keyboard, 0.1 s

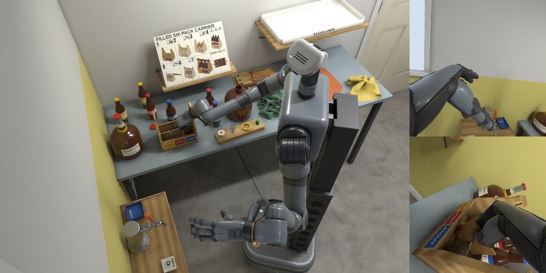R -217 1441 1258, -21 91 35, -92 -7 -39, 0, tips 17 37 123, 24 52 125, 6 52 124, -13 42 57. L -46 1011 484, -57 55 61, 82 34 46, 96, tips 17 13 122, 29 -106 123, 6 -107 125, -18 -107 121. Base. Camera 1565, -4 77 63, 100 6 0

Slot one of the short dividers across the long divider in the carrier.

R> f9
